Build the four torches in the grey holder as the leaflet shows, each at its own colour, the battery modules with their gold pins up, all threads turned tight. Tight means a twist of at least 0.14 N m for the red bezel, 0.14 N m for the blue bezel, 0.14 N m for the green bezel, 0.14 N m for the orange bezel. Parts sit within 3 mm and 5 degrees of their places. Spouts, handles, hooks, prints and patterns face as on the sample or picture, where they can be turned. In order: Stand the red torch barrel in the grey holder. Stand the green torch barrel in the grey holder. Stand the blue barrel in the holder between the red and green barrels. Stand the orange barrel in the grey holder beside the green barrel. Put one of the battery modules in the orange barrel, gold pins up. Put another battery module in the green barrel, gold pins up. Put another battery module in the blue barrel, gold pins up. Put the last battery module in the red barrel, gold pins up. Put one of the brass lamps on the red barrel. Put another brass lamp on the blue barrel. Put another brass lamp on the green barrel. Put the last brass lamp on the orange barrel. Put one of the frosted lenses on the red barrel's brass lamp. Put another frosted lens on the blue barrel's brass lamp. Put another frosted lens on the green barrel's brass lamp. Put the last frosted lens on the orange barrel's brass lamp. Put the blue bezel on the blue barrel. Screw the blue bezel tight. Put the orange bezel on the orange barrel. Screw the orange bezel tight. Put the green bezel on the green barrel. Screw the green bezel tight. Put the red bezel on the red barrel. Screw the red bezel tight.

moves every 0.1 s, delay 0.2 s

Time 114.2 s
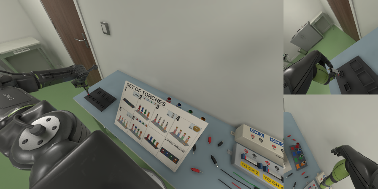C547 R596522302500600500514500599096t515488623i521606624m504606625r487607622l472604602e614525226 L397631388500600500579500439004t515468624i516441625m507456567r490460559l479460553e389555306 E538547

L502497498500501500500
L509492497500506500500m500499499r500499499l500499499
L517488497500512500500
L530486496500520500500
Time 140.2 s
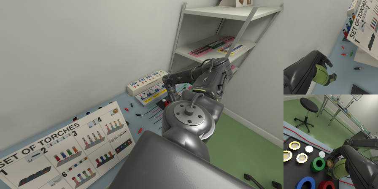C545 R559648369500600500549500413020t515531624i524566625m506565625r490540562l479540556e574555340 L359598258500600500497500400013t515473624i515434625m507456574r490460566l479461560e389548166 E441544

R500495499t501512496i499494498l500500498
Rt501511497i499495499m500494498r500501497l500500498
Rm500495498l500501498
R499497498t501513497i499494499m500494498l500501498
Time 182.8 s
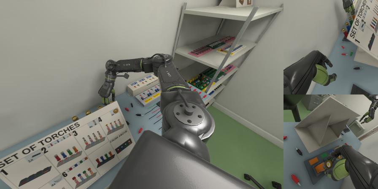C545 R449623362500600500456500410029t515523625i524569626m506567625r490542558l478541552e524559358 L360598258500600500497500400013t515473624i515434625m507456574r490460566l479461560e389548166 E441544

R554496501500509500500l500500503
R561504502500509500500r500500502l500500503
R562509503500509500500m500501500r500500502l501498504
R561511503500509500500r500500502
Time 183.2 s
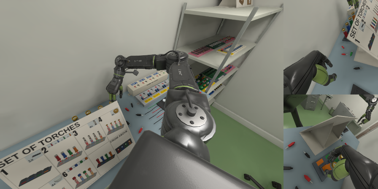C545 R465618362500600500448500414032t515523625i524570626m507570625r490541561l478541555e542556356 L360598258500600500497500400013t515473624i515434625m507456574r490460566l479461560e389548166 E441544

R561511503499508500500r500500502l501499502
R562511503499508500500r500500502
R561511503500508500500e537496474
R562511503500508499500r500499501e535497472
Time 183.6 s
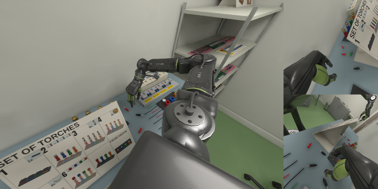C545 R492623364499600500437500422033t515523625i524571626m507571625r490541564l478539559e565555346 L359598258500600500497500400013t515473624i515434625m507456574r490460566l479461560e389548166 E441544

R561511504500509500500r500499501e529498473
R561511504500509500500e525497474
R562512503500508499500e521498476
R562512503500508499500e517500479
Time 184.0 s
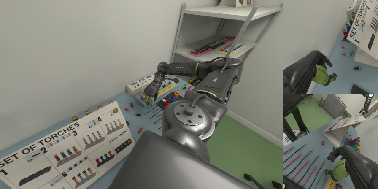C544 R519628366499600500428500431033t515523625i524571626m507571625r490540566l479539559e580553334 L359597258500600500497500400013t515473624i515434625m507456574r490460566l479461560e389548166 E441544

R561511504500508500500
R560511504500508500500
R559511503500509500500
R554511503500508499500e505508492 Le500499500
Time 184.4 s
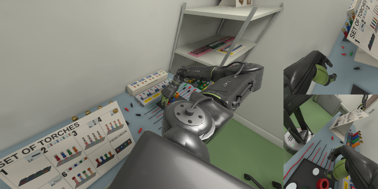C544 R547634368499600500420500441033t515523625i524571626m507571625r490540566l479539559e588553324 L359598258500600500497500400013t515473624i515434625m507456574r490460566l479461560e388548167 E441544

R538511502500506499500
R522511501
R509507500501501499500
hold
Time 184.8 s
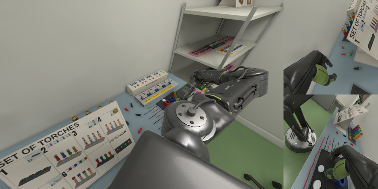C544 R570639370499600500413499451033t515523625i524571626m507571625r490540566l479539559e590556321 L359598258500600500497500400013t515473624i515434625m507456574r490460566l479461560e388548167 E441544

hold
R500498499500500500500
hold
hold
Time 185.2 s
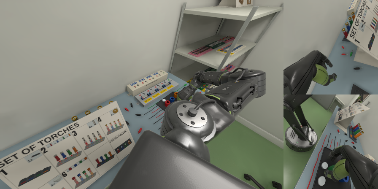C545 R572641370500600500413500451033t515523625i524571626m507571625r490540566l479539559e590557321 L359598258500600500497500400013t515473624i515434625m507456574r490460566l479461560e388548166 E441544

R497510499
R494521498
R495522499
R498518499
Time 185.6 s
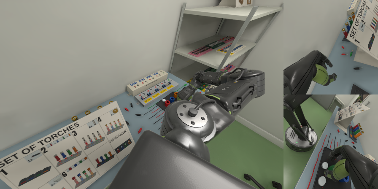C544 R572643370500600500413500451033t515523625i524571626m507571625r490540566l479539559e589557322 L359598258500600500497500400013t515473624i515434625m507456574r490460566l479461560e388548167 E441544

R500510499
hold
hold
hold
